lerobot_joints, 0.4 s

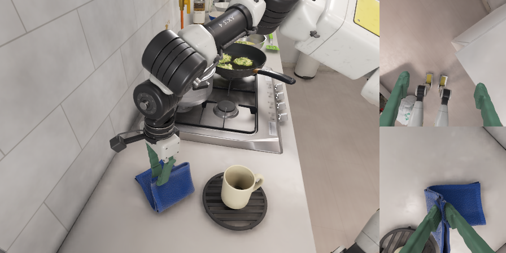R joints -25 135 45 75 -70 25 111, 663 -518 955, 9 1 -100, 9 -100 0, 5. L joints 163 -2 -111 94 -64 38 -172, 512 -17 1035, 0 0 -100, 0 -100 0, 124. Torso joints 348. Camera 791 -181 1456, -40 -62 -67, -84 55 0
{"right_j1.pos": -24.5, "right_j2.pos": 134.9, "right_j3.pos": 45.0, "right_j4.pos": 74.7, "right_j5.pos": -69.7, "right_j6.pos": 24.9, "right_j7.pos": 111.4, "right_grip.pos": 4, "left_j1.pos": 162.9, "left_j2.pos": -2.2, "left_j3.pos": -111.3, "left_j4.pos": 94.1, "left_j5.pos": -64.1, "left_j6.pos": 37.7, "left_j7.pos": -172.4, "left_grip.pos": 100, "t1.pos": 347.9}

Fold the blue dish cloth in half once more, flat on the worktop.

{"right_j1.pos": -28.8, "right_j2.pos": 133.5, "right_j3.pos": 42.1, "right_j4.pos": 65.3, "right_j5.pos": -65.6, "right_j6.pos": 30.2, "right_j7.pos": 103.4, "right_grip.pos": 0, "left_j1.pos": 162.9, "left_j2.pos": -2.1, "left_j3.pos": -111.3, "left_j4.pos": 94.1, "left_j5.pos": -64.0, "left_j6.pos": 37.7, "left_j7.pos": -172.4, "left_grip.pos": 100, "t1.pos": 347.9}
